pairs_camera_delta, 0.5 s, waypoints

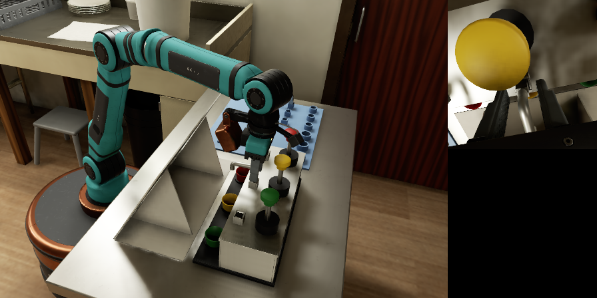R 81 57 933, -6 80 59, -31 55 -78, 34. Base. Camera 748, 3 -81 -58

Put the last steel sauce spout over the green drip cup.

position x=+20 y=-97 z=-14 rotation rx=+0.9 ry=-21.2 rz=-15.2 | base forward=+0 left=+0 turn_left=+0.0
